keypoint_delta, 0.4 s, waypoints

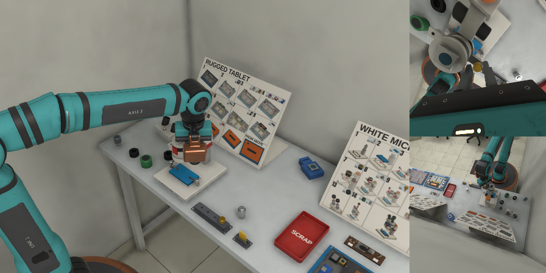R -61 775 891, -5 100 5, 100 5 7, 25. Base. Camera 934, -2 62 78, 100 3 0

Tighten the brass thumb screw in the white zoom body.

R500494500511503474489499526 B500500500
